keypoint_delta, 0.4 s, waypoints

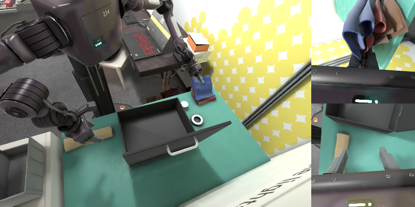R -206 566 253, 27 94 20, 59 0 -81, 68. L 371 768 738, 53 48 -70, -18 87 46, 11. Base. Camera 848, 5 82 58, 100 -6 0

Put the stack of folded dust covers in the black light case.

R500500500 L534386412468565572468597569 B500500500
